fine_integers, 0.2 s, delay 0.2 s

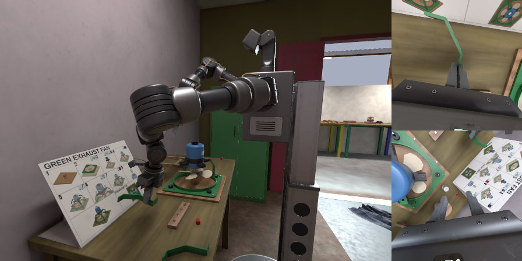R 519 87 296, 18 38 -91, 39 82 42, 45. L 468 366 82, 23 0 -97, -4 -100 -1, 3. Base. Camera 51 950 459, 34 -93 -14, -94 -34 0
51867,8720,29639,6501,29066,6464,4532,46845,36592,8162,-31174,686,-3677,286,0,0,0

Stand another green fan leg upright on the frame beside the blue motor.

51890,8701,29626,6503,29066,6467,4532,48171,33087,9972,-31058,5250,-5767,0,-14,0,1
